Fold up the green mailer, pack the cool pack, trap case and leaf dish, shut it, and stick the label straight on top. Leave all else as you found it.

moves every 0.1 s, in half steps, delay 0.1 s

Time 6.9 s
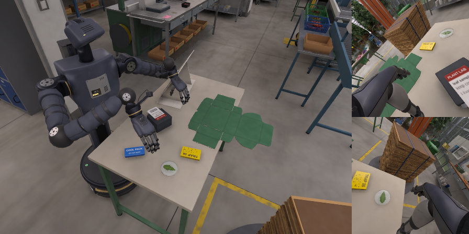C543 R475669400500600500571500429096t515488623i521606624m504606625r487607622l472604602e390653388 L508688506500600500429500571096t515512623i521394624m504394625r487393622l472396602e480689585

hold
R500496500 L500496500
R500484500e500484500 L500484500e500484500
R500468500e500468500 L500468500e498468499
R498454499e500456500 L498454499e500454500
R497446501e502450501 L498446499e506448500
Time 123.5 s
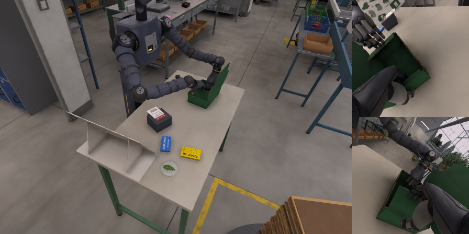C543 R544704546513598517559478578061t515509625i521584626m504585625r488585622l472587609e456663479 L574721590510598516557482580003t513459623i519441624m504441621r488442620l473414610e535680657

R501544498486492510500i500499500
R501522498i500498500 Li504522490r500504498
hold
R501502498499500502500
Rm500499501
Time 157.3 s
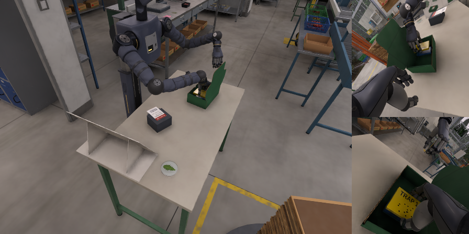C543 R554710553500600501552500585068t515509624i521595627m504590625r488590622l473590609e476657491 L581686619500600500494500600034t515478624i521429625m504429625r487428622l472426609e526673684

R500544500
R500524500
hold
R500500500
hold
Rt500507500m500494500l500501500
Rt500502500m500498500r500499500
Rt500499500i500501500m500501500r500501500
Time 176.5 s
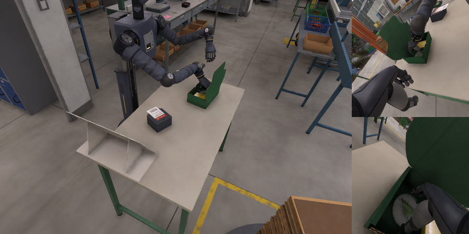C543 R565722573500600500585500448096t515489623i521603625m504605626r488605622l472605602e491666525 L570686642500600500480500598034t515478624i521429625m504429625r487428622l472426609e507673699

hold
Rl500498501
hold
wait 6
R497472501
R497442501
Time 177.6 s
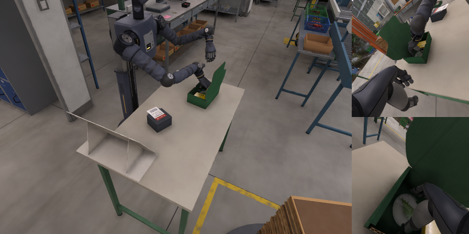C543 R565722573500600500585500448096t515488623i521604625m504605626r488606622l472602603e491666525 L570686642500600500480500598034t515478624i521429625m504429625r487428622l472426609e507673699

R497424501
R496422501e516468489
R497424501e516466489
R497434501e515470494
R497462501
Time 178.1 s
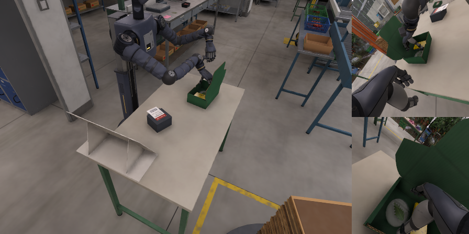C543 R565703573501600500585500448096t515488623i521604625m504605626r488606622l472602603e494660522 L570686642500600500480500598034t515478624i521429625m504429625r487428622l472426609e507673699

hold
R500500500
hold
R497494497500498500500t500508502i500496501m500496500r500497500l500486505 L500502494500502500500t500503500i500497500m500497500r500497500l500497500
R486468487499492497500t500516502i500488501m500489500r500489500l500473506 L494510466500514500500
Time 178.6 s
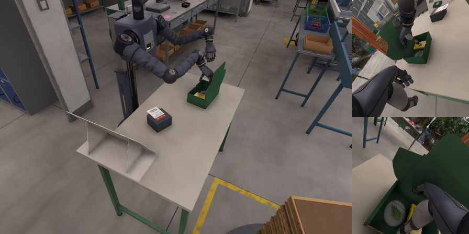C543 R565699573500600500585500448096t515488623i521604625m504605626r488606622l472602603e495658521 L570686642500600500480500598034t515478624i521429625m504429625r487428622l472426609e507673699

R471440473497486495500t500514501i500490500m500489500 L491518434500528500500
R462420464498484493500t500510500i500493499m500489500r500490499l501484501 L488524411500536500500
R458414461498482493500t500507499i500493499m500488500r500489500l500495500e486466436 L488526403500540500500
R458412462498480493500t500510500i500490500m500488500r500489500l500496500e484460435 L488526403500540500500
R460412463496480492500t500510500i500489500m500488500r500488500l500498500 L488526405500540500500
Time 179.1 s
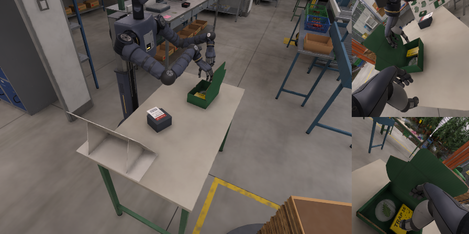C543 R556680566506600498591494460065t515507625i521588626m504587626r488589622l472573609e491650505 L568692623500600501509499600040t515481624i521426625m504426625r487426622l472423609e517676686

R460410463496480494500t500510500i500489500m500488500r500488500 L488526405498540499500
R465410461499482496500t500509500i500488500m500488500r500488500 L488526405498540499500
R485410457506490496500t500510500i500489500m500494500r500490500 L488526410500538500500
R512412453514500496500t500504500i500494500m500495500r500495500 L490522418500534500500
R542424457524510498500t500504500i500497500r500497500e494470481 L493514451498520499500
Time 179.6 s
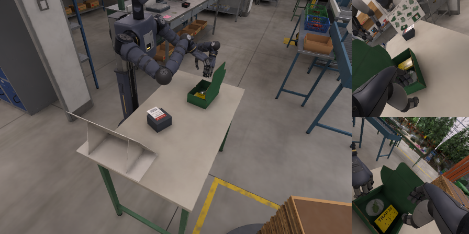C543 R549659556512599500596489473035t515521625i521571626m504571626r488572622l473571609e487643495 L565698600500600501541500591040t515481624i521426625m504426625r487426622l472423609e524677669

R567438459530520500500t500506498i500496499m500496499 L499504485
R582446464533526503500t500502500i500499500m500499500
R584458469533528503500 L501498503500500500500
R572490480527524501500m500501500 L500500500
R555518493519516500500i500501500
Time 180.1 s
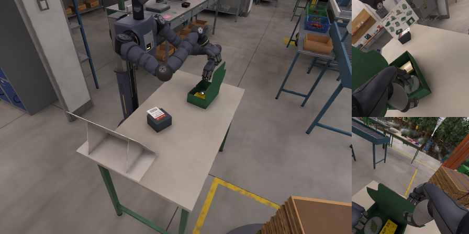C543 R566642547513596523589499455027t515526624i521567626m504568625r488569622l473571609e489637495 L564700594500600500549500587040t515481624i521426625m504426625r487425622l472423609e526677664

R529522501508508501500
R510508501503504499500
R499500502
hold
hold
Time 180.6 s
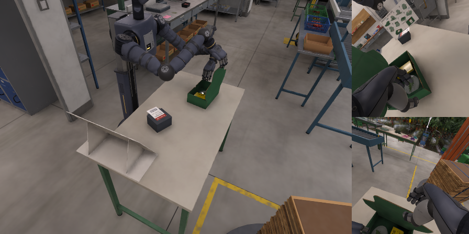C543 R573645546515594531585503448028t515525625i521568626m504568625r488569622l473571609e491639498 L564700594500600500549500587040t515481624i521426625m504426625r487425622l472423609e526677664

hold
hold
L500500500
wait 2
R500524500 L500524500t500495500i500505500m500504500r500505500l500505500
R499546502 L500550500
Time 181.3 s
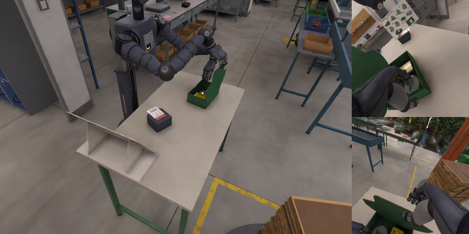C543 R573645546516594531585503448028t515525625i521568626m504568625r488569622l473571609e490639498 L564701594500600500549500587040t515481624i521426625m504426625r487426622l472423609e526677664

R499558502 L500562500i500502500m500501500
R500552500e487524494 L502558501t501484496i500507498m500504499
R500532500 L500536500t500496499i500503499m500501500
Lt501489497i500507498m500504499
Lt500508502i500497501m500500501
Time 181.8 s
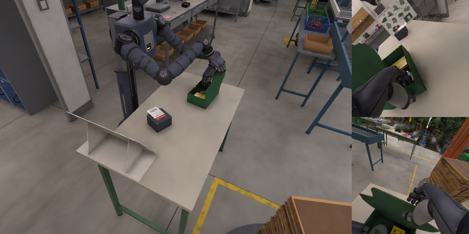C543 R573657546515594531585503448028t515525625i521568626m504568625r488569622l473571609e488645497 L564713593500600500549500587021t515468623i521434624m504431625r487430622l472428609e523680664

hold
hold
hold
Rt500507500i500494500m500495500r500495500l500495500 Lt500495500i500504500m500505500r500505500l501505500
Lt500495500
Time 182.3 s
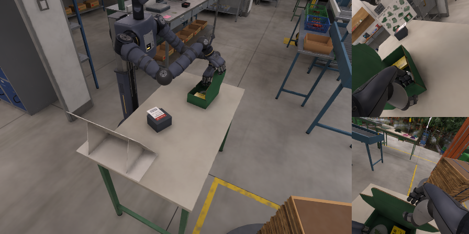C543 R573657546515594531585503448028t515525625i521568626m504568625r488569622l473571609e488645497 L564713594500600500549500587029t515475624i521431625m504431626r487431622l472428609e523680664

Rt500506500i500494500m500495500r500495500l500495500 Lt500495500i500504500m500506500r500505500l500505500
Rt500506500i500494500m500495500r500495500l500495500 Lt500496500i500504500m500506500r500505500l500505500
Rt500506500i500494500m500495500r500495500l500495500 Lt500496500i500504500m500505500r500505500l500505500
Rt500506500i500494500m500495500r500495500l500495500 Lt499496500i500504500m500506500r500505500l500505500
Rt500506500i500494500m500495500r500495500l500495500 Lt499496500i500504500m500506500r500505500l500505500
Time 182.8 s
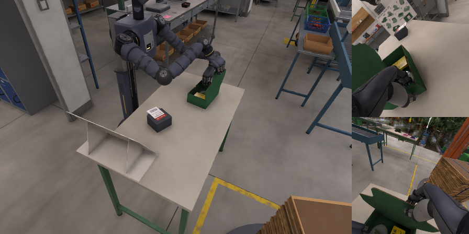C543 R573657546515594531585503448008t515536625i521558626m504560625r488560622l473562609e488645497 L564713594500600500549500587013t516467624i521438625m504440626r487439622l472437609e523680664

Rt500506500i500494500m500495500r500495500l500495500 Lt500496500i500504500m500506499r500505500l500505500
Rt500505499i500495499m500495500r500494500l500495500 Lt500501500i500505500m500500499r500505500l500505500
Rt500502499i500498499m500495500r500495500l500495500 Li500505500r500501500l500505500
Rt500509497i500494498m500499499r500493500l500493500 Li500505500l500505500
Rt502521492i499489496m500498498r500497499 Li500505500l501501500
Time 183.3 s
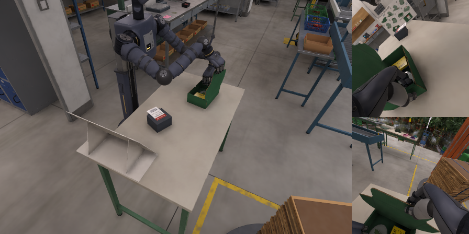C543 R573657546516594531585503448000t515538625i521553626m504553626r488553623l472553609e488645497 L564713593500600500549500587009t515468625i521445626m504443625r487443622l472444610e523680664

Rt503530486i499484494m501495497r500496498 Lt501488497i500504498m500503499r501503499l501502499
Rt503532485i498484493m501495497r501495497l501498499 L501502503t503477492i499508496m500505498r501504499l501503499
Rl501497499 Lt504469487i499512494m500507497r501504498l500502499
Lr500504498
Rt504530486 Li499513494l501503499
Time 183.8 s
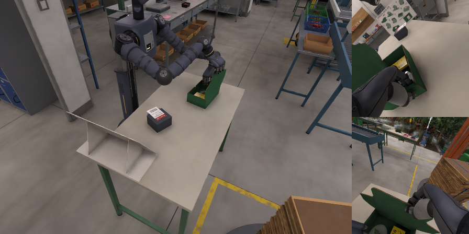C543 R573657547515594531586503448000t515540625i517552626m505553624r488552622l471551610e488645497 L564713594500600500550500587004t515465624i522446625m504445624r488444622l472444609e523680664

Rl502498499 Lt503472488m501506497
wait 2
R490502503491502484500
R483502507479502468500
R477504511476502460500
R479504512476502460500
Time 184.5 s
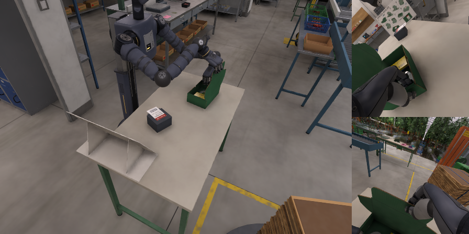C543 R572657547530593522585485449000t515540625i517552626m505553624r488552622l472551610e486647495 L564713594500600500550500587004t515465624i521446625m505445624r487444622l472444610e523680664

R480506510476502460500 L500500500
R482508509476502460500t503529486i503482492m500496498r500496498
R482510509476500458500e476524490
R485512508476500458500
R487512508476502460500
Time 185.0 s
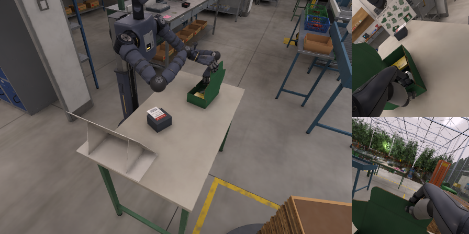C543 R568657550562578503571445457000t515541625i517554626m504553624r487551622l472552610e479654492 L564713594500600500550500587004t515465624i521447625m505445624r487444622l472444610e523680664

R489514507474502459500
R492516504474502458500e482530502
R495518503477502456500t501529486i503479491l502496499e484526503
R496522501477502456500e485528508
R496524501475502456500e486528510
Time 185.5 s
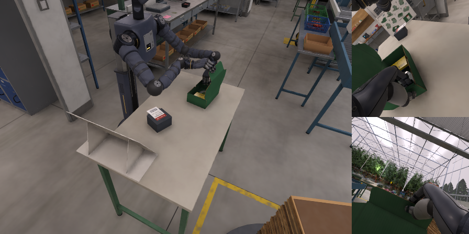C543 R566659551586550488545415473000t516541625i518554626m504553624r487551622l472552610e474661492 L564713594500600500550500587004t515465624i521447625m505445624r487444622l472444610e523680664

R496528501475502456500i501480492m500496499l501495498e491528514
R497534503476502458500e496526518
R497546503479502461500
R495552503482502466500
R497540501490500480500
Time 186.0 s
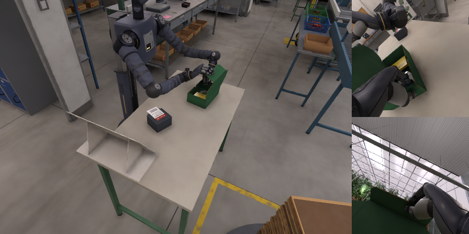C543 R565666551597513481512401494000t516541624i519553626m504553625r487552622l471552610e472667495 L564713594500600500550500587004t515465624i521446625m505445624r487444622l472444610e523680664

R500520500t500528486i500482492
Lt504473488
Rt500528487i499485494
Ri494491496m500497498l501497499
Rt500527488i494492497m500498499r501496498 Lt503475490i498512495
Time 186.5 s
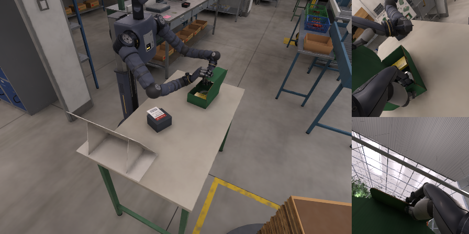C543 R565669552598506480506400497000t516540625i526552626m504553625r487552622l472551610e472670498 L564713594500600500550500587004t515465624i522446625m505445624r487444622l472445609e523680664

R498498499504500506500t500512496i499496499m500499500r501498499l501498499 Lt501489497i499506498m500503499r500502499l500501500
R493490502509500511500t501498501i504498500m500499500r500499500l501499500 L502502501t500501500i501500500m500499500r500499500l500499500
R490484503511500516500t501497500i503499499m500500499r500501500l500501500 Lt500502500i501498500m500498500r500498500l500498500
R492484506513502519500t500497499i503504500m500502499r500502499l500502500 L500502500t500502500i501497500m500497500r500497500l500497500
R494488504510502514500t500497500i502504500m500504500r500504499l500503500 Lt500503500i500496500m500496500r500496500
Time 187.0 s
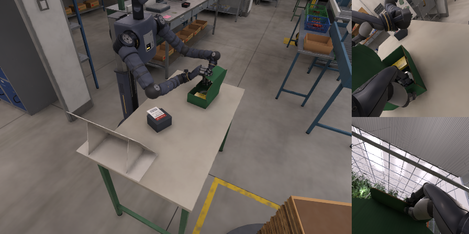C543 R563667552597516481515401491001t517537625i526553626m504554625r487553622l473553610e471669496 L564713594500600500549500587008t515467624i522444625m505443624r487443622l472443610e523680664

R499496504504500506500t499492499i501511499m500510500r500509499l500510500 Lt500509500i500489500m500491501r500490500l499488500
Rt499487499i499519498m500514500r500514500l500515500 Lt500509500i500487500m500489501r500490500l500489500
Rt499490499i496519495m500511500r501513500l500512499 Lr500491500l501491500
Ri494518496 Li499495500m500495500l501494499
Ri495504500l500505499 Lr501498500
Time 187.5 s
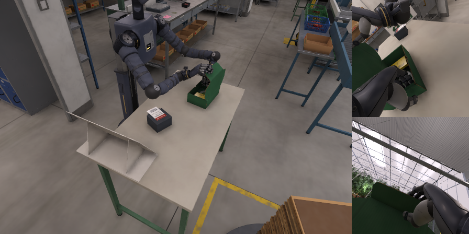C543 R563666553596521481519403488030t515525624i524572623m504568625r487569621l473568610e471669496 L564714594500600500549500587031t515476624i522430625m505431625r487430622l473430610e523680664

Ri498496502
Ri500492502
hold
R498498499t500501500i500500501m500499500r500499500l500499500 Lt500498500i500501500m500502500r500502500l500502500
R476490496503500505500i500501500m500500501e491492484 L500474500t501496500m500501500
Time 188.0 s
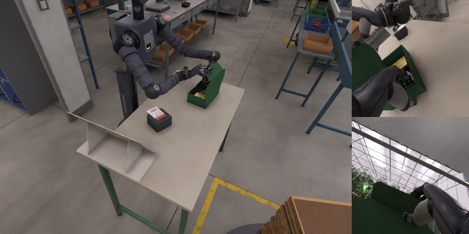C543 R563666553596521481519403488031t515524624i521570625m504569625r488570621l473572609e471669496 L564713594500600500549500587032t515477624i521430625m504430625r488429622l473427609e523680664

R444480490508500513500t500508499i500497500m500498500e475490468 L502440501500498500500t500499500r500501500l500501500
R427478471511498525500t501517496i500491498m500496499e454482449 L511420510501486503500t500495499i500503500m500501500l500501500
R428482450514496534500t502519495i499489498m500494498r500495500l500496500e439468431 L523420525502470507500t500501500i500501500
R441490431513492542500t500493501i500500501m500501500r500499500l499500500e427446416 L535426533501458511500t500501500
R455500419513486549500i500504501l500501500e416424412 L542438538502450513500
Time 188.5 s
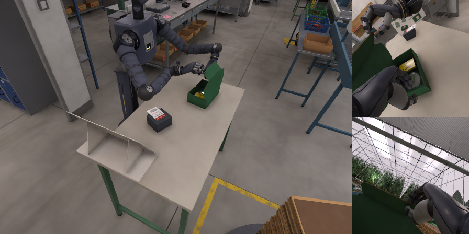C543 R548663545590542487539410480008t517541620i521563624m504564624r488567621l473569609e462665486 L568697597497600501536501593027t515474624i521432625m505432625r488431622l473429609e526676666

R469504418515488549500i500505501e417414421 L543444534502446513500
R478504423517492550500t499495501e429412440 L540446526502446513500e508488509
R496502437521498549500e460424461 L537446517501446511500
R515500455526506549500i500499500e499440483 L534448505499446510500
R532500469526510547500i500499500e527456496 L534450493499446510500
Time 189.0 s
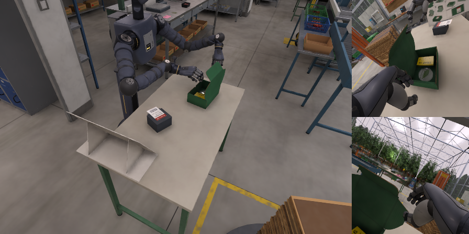C543 R541665527563578503575440472028t515525624i521569626m504568625r488568621l473571609e444644468 L578682604486599497487501599028t515475624i521431625m505432625r488431622l473429609e528672669

R541500474527514545500e543460504 L531452483497446509500
R542500476527516545500 L529450476497446509500
R541500478527516545500 L526450473495448509500
R537510485525514538500 L528458474496450507500
R530524493518510529500 L530472472494454504500
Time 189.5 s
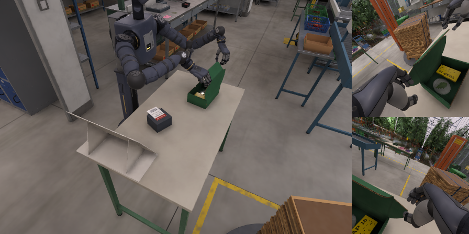C543 R551665520529594519586484451028t515525624i521568626m504568625r488568621l473571609e454634469 L586668598481597485441501581028t515475624i521431625m505432625r488431622l473429609e532669665

R520524498509506516500 L533484471492458504500
R506512500504502506500 L534494469493462502500
L529510470494470500500
L520524471494478500500
L511524480496486501500
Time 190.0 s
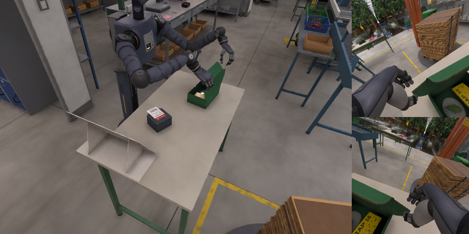C543 R553669520520595525585496448028t515525624i521568626m504568625r488568621l473571609e459634471 L595667589486595473417503556028t515475624i521431625m505432625r488431622l473429609e533669659

L504512493
hold
hold
hold
L500500500
R502506501 L499506497
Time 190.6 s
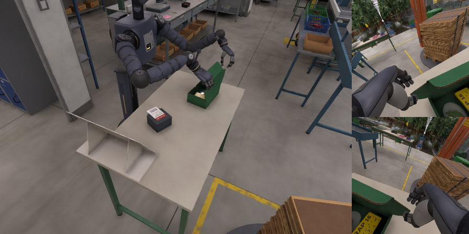C543 R553669520520595524585496448028t515525624i521568626m504568625r488568621l473571609e459634471 L595669588487595471415504553028t515475624i521431625m505432625r488431622l473429609e532671657

R506526506499500502500 L499526491502500501500
R511544510501498503500 L496544486
R513550513 L495552484501500503500
R511544512e508514507 L494546485
R504524506500500500500 L496524492
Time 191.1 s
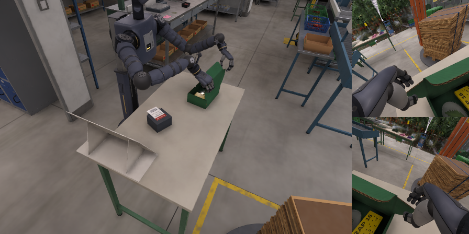C543 R555677522518595525586497448028t515525624i521568626m504568625r488568621l473571609e461638473 L595677585486595472415502553028t515475624i521431625m505432625r488431622l473429609e530674656

R501506503
hold
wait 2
Ri500498500m500499500r500499500l500499500 L500500500t500499500i500501500m499502500r500502500l500501500
Rt500504500i500494500m500496500r500496500l500495500 Lt500496500i500504500m499505500r500505500l500505500
Li500504500m500505500
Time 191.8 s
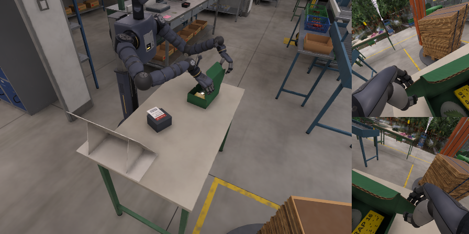C543 R556680523518595525586497448028t515525624i521568626m504568625r488568621l473571609e462638473 L594680584485595472415502553028t515475624i521432625m504432625r488431622l473429609e529675656

Rt500504500i500494499m500496500r500496500l500495500 Lt500496500i500505500m500505500r500505500l500505500
Rt500503500i500494499m500496500r500496500l500496500 Lt500497500i500505500m500505500r500505500l500504500
Rt500503500i500495500m500496500r500496500l499496500 Lt500497500i500505500m500505500r500505500l500504500
Rt500503500m500496500r500496500l499496500 Lt500497500i500505500m500505500r500505500l500504500
Rt500503500i500496500m500496500r500496500l500496500 Lt500496500i500505500m500505500r500505500l500504500
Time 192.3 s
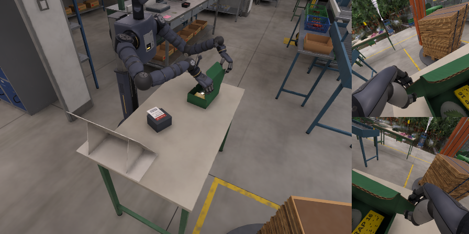C543 R556680523518595525586497448014t515531624i521558625m504561625r488562621l473564609e462638473 L594680584485595472415502553014t515469624i521439625m504440625r488439622l473437609e529675656

Rt500504500i500495500m500496500r500496500l500495500 Lt500496500i500505500m500505500r500505500l500504500
Rt500504500i500495500m500495500r500496500l500495500 Lt500496500i500505500m500505500r500505500l500504500
Rt500504500i500501500m500495500r500496500l500495500 Lt500496500i500505500m500505500r500505500l500504500
Rt500504500m500495500r500496500l500495500 Lt500496500i500505500l500504500
Rt500504500m500496500r500496500 Lt500499499i500502499m500501499r500504500l500506500
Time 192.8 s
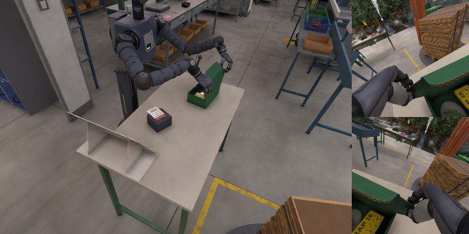C543 R556680523518595525586497448003t515536624i521554626m504555625r488556621l472556609e462638473 L594680584485595472415502553002t515464624i521446626m504448626r488447622l473443609e529675656

Rt500501500i500499500m500499500r500496500l500497500 Lt501488496i500506497m501504498r500505500l500507500
Rt501511496i500492498m500497498r500495500l500497500 Lt502477490i499511494m501506496
Rt502522490i499487495m500494496 Lt503471487i499514494m501508496r501505498
Rt503528486i499485493m501492495r501496498 Lt503473487r501506497
R498500499t503526487r501495498 Li499514493
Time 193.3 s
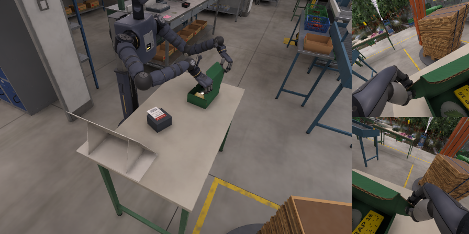C543 R556680523518595525586497448000t516539624i521553625m504552625r487551622l472551609e462638473 L594680584485595473415502553000t516462624i521449625m505449625r487451623l473451609e529675656

Rt503526488l500499500
Rm500492496r500496498 Li496514493
hold
Rr501496498
hold
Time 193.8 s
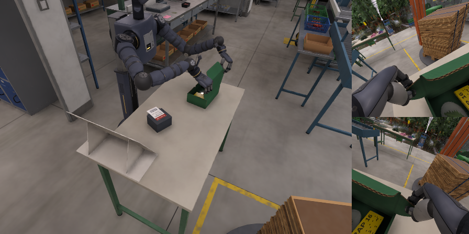C543 R556680523518595525586497448000t516540623i521553625m504552625r487550621l472550609e462638473 L594680584485595472415502553000t516461623i518449625m505450625r487452622l473451609e529675656

hold
L499498502
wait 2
R496500507503522503500 L495498503501480504500
R492500512507542504500 L488498504500460506500
R489500515507550504500 L482498504499450508500
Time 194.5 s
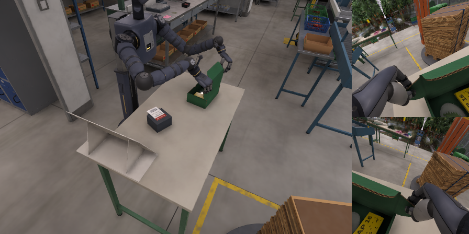C543 R555680524520595525577500436000t516540623i521553625m504552625r488550622l472550609e464640475 L593680585487595471409500541000t516461623i517449624m505450625r487452622l473451609e527677656

R488500517508550503500 L480498502501450511500t502474488
R490500518509550503500 L481500500501450511500
R490500516509550505500e540506531 L481500500501450509500
R490500516509552505500e542504533 L479500499501450509500
R490500516509552505500 L479500499499450510500
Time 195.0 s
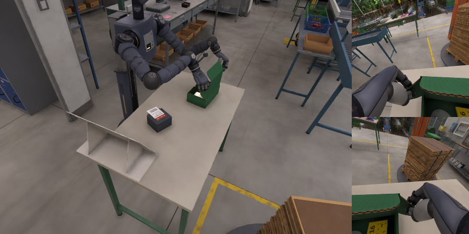C543 R553680527527594521545507411000t516540624i521553625m504552625r488550622l472550609e472642481 L589680585494594467400494501000t515461623i517449624m505450625r487452622l473451609e525680652

R492500516511550504500 L481500500498450512500
R492500516514548503500 L482500498495450515500e501500466
R494500517517548499500 L483498494492452518500t501473488i503514494e511490480
R498498518522548499500 L484498492489454520500e518482491
R500498519524546498500 L482498492487454519500i500512495e519480494
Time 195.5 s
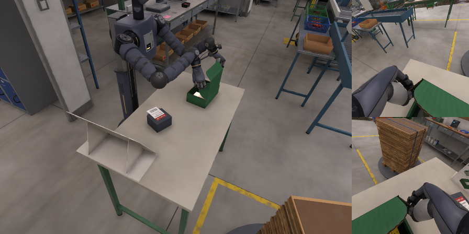C543 R551680531534592519502519402000t516539624i521552625m504552625r488550622l472550609e481646490 L585680585498592461411480458000t516463624i523450625m505450625r487452622l473451609e524681644

R500498519522542497500t501527487m500493497 L482500492488458517500t500472487i495506497r501505497e515484492
R499500515514526496500 L487500494492474512500e508490494
Lt501472487i497510495
R501500503503500499500
Li499512495
